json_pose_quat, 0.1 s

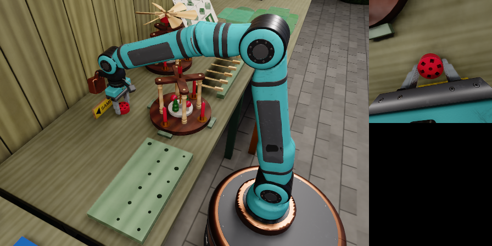R 700 224 20, 0 0 -100, -28 96 0, 56. Camera -76 694 742, 49 -54 -68, -75 -67 0
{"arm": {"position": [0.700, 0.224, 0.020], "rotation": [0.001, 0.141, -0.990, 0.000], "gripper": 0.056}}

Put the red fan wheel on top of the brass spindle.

{"arm": {"position": [0.700, 0.224, 0.037], "rotation": [0.000, 0.141, -0.990, 0.000], "gripper": 0.045}}
